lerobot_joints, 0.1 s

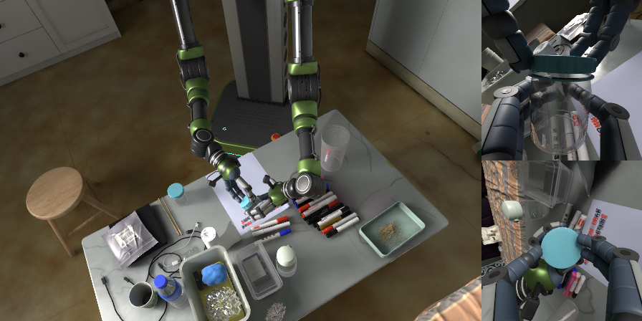R joints -24 21 73 70 -38 102, 654 161 154, 38 53 -76, -30 -70 -64, 49, tips 0 -35 144, 12 29 146, -12 34 146. L joints 16 27 53 48 -97 -36, 678 178 105, 59 -73 -34, -74 -33 -58, 16, tips 0 18 143, 12 -18 144, -12 -13 142. Torso joints 310. Camera 1139 417 1176, -51 -25 -82, -29 95 -12
{"right_j1.pos": -24.4, "right_j2.pos": 20.8, "right_j3.pos": 72.9, "right_j4.pos": 69.8, "right_j5.pos": -38.5, "right_j6.pos": 102.1, "right_grip.pos": 39, "right_thumb_x.pos": 0.0, "right_thumb_y.pos": -34.6, "right_thumb_z.pos": 144.0, "right_index_x.pos": 11.5, "right_index_y.pos": 29.1, "right_index_z.pos": 146.0, "right_middle_x.pos": -11.5, "right_middle_y.pos": 34.1, "right_middle_z.pos": 146.3, "left_j1.pos": 15.5, "left_j2.pos": 27.3, "left_j3.pos": 53.5, "left_j4.pos": 48.1, "left_j5.pos": -97.2, "left_j6.pos": -35.7, "left_grip.pos": 13, "left_thumb_x.pos": 0.0, "left_thumb_y.pos": 17.6, "left_thumb_z.pos": 143.3, "left_index_x.pos": 11.5, "left_index_y.pos": -17.8, "left_index_z.pos": 144.2, "left_middle_x.pos": -11.5, "left_middle_y.pos": -13.1, "left_middle_z.pos": 142.4, "t1.pos": 309.6}

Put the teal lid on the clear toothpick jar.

{"right_j1.pos": -25.7, "right_j2.pos": 19.8, "right_j3.pos": 73.9, "right_j4.pos": 62.8, "right_j5.pos": -30.0, "right_j6.pos": 116.4, "right_grip.pos": 27, "right_thumb_x.pos": 0.0, "right_thumb_y.pos": -4.5, "right_thumb_z.pos": 136.0, "right_index_x.pos": 11.5, "right_index_y.pos": 11.5, "right_index_z.pos": 139.9, "right_middle_x.pos": -11.5, "right_middle_y.pos": 8.7, "right_middle_z.pos": 139.3, "left_j1.pos": 15.8, "left_j2.pos": 26.7, "left_j3.pos": 54.8, "left_j4.pos": 48.1, "left_j5.pos": -97.6, "left_j6.pos": -35.9, "left_grip.pos": 0, "left_thumb_x.pos": 0.0, "left_thumb_y.pos": -2.5, "left_thumb_z.pos": 135.3, "left_index_x.pos": 11.5, "left_index_y.pos": 4.3, "left_index_z.pos": 134.8, "left_middle_x.pos": -11.5, "left_middle_y.pos": 0.0, "left_middle_z.pos": 137.2, "t1.pos": 309.6}
